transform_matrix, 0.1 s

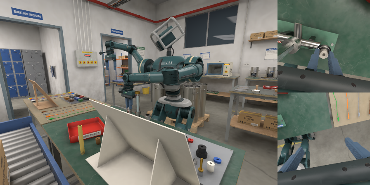R 285 -437 363, 0 0 -100, 0 -100 0, 110. L 392 -85 104, 0 -1 -100, 0 -100 1, 24. Base. Camera 984 591 395, -70 -68 -20, -70 72 -2
right matrix: 1.000 0.000 0.000 0.285 0.000 -1.000 0.000 -0.437 0.000 0.000 -1.000 0.363; gripper: 0.110
left matrix: 1.000 0.002 0.000 0.392 0.002 -1.000 -0.005 -0.085 0.000 0.005 -1.000 0.104; gripper: 0.024
base: 0.000 0.000 0.000

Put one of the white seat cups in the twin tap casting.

left gripper: 0.032
